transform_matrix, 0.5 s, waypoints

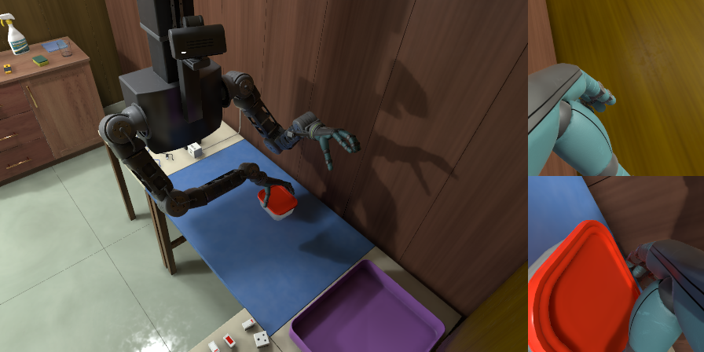R 303 287 67, 53 0 -85, 2 100 2, 96, tips 15 -27 114, 22 124 113, 4 121 116, -13 116 116. L 590 242 557, 88 -28 -38, -43 -10 -90, 96, tips 15 12 123, 21 -106 124, 4 -106 125, -13 -107 122. Base. Camera 1064 -521 1312, -52 48 -70, 64 77 6
right matrix: -0.849 0.024 0.528 0.303 0.029 1.000 0.002 0.287 -0.528 0.017 -0.849 0.067; gripper: 0.096; thumb: 0.015 -0.027 0.114; index: 0.022 0.124 0.113; middle: 0.004 0.121 0.116; ring: -0.013 0.116 0.116
left matrix: -0.213 -0.425 0.880 0.590 -0.954 -0.102 -0.281 0.242 0.209 -0.899 -0.384 0.557; gripper: 0.096; thumb: 0.015 0.012 0.123; index: 0.021 -0.106 0.124; middle: 0.004 -0.106 0.125; ring: -0.013 -0.107 0.122
base: 0.000 0.000 0.000

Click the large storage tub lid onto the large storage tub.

right matrix: -0.875 0.024 0.483 0.303 0.028 1.000 0.001 0.287 -0.483 0.015 -0.875 0.086; thumb: 0.015 -0.022 0.118; index: 0.022 0.115 0.119; middle: 0.004 0.114 0.121; ring: -0.013 0.110 0.120
